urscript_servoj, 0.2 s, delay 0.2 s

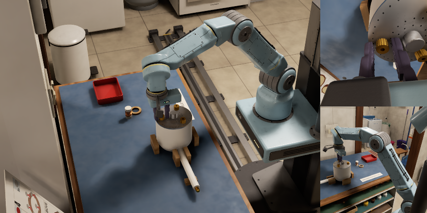R joints -24 34 -4 68 -26 94 80, 600 217 1036, 0 0 -100, -100 -4 0, 26. Torso joints 427. Camera 911 1550 2172, -18 -76 -62, -97 26 -3
servoj([-0.4162, 0.5890, -0.0615, 1.1797, -0.4595, 1.6450, 1.3955])
rq_move(164)
set_torso([0.427])

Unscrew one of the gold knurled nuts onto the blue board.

servoj([-0.5250, 0.5789, -0.2739, 1.2177, -0.3363, 1.6329, 2.1709])
